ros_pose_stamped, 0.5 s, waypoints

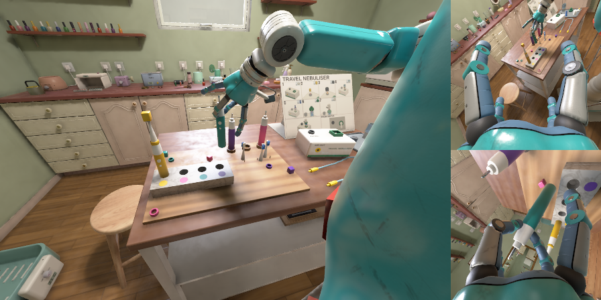R 419 -375 205, 63 7 -77, -11 99 1, 18, tips 0 -15 123, 76 0 121, 0 16 123, -78 0 121. L 398 173 420, 14 -91 -40, -86 -31 40, 126, tips 0 73 123, 73 0 123, 0 -73 123, -73 0 123. Base. Head -49 33. Camera 134 -67 350, 55 -63 -55, -75 -66 0
right_pose: {position: {x: 0.4190, y: -0.3747, z: 0.2047}, orientation: {x: -0.049, y: 0.939, z: 0.022, w: 0.339}}
right_gripper: {position: 0.0182}
right_thumb: {thumb_x: 0.0000, thumb_y: -0.0154, thumb_z: 0.1225}
right_index: {index_x: 0.0761, index_y: 0.0000, index_z: 0.1214}
right_middle: {middle_x: 0.0000, middle_y: 0.0162, middle_z: 0.1226}
right_ring: {ring_x: -0.0785, ring_y: 0.0000, ring_z: 0.1210}
left_pose: {position: {x: 0.3979, y: 0.1729, z: 0.4198}, orientation: {x: 0.740, y: -0.389, z: 0.328, w: 0.440}}
left_gripper: {position: 0.1261}
left_thumb: {thumb_x: 0.0000, thumb_y: 0.0727, thumb_z: 0.1231}
left_index: {index_x: 0.0728, index_y: 0.0000, index_z: 0.1231}
left_middle: {middle_x: 0.0000, middle_y: -0.0728, middle_z: 0.1231}
left_ring: {ring_x: -0.0728, ring_y: 0.0000, ring_z: 0.1231}
base: {forward: 0.0000, left: 0.0000, turn_left: 0.000}
head: {pan: -0.854, tilt: 0.577}

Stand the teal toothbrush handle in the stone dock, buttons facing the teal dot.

right_pose: {position: {x: 0.4214, y: -0.2983, z: 0.1767}, orientation: {x: -0.181, y: 0.911, z: 0.076, w: 0.363}}
right_gripper: {position: 0.0039}
right_thumb: {thumb_x: 0.0000, thumb_y: -0.0011, thumb_z: 0.1144}
right_index: {index_x: 0.0756, index_y: 0.0000, index_z: 0.1214}
right_middle: {middle_x: 0.0000, middle_y: -0.0057, middle_z: 0.1103}
right_ring: {ring_x: -0.0783, ring_y: 0.0000, ring_z: 0.1212}
left_pose: {position: {x: 0.3975, y: 0.1730, z: 0.4200}, orientation: {x: 0.740, y: -0.389, z: 0.328, w: 0.440}}
base: {forward: -0.0010, left: 0.0001, turn_left: -0.001}
head: {pan: -0.851, tilt: 0.576}
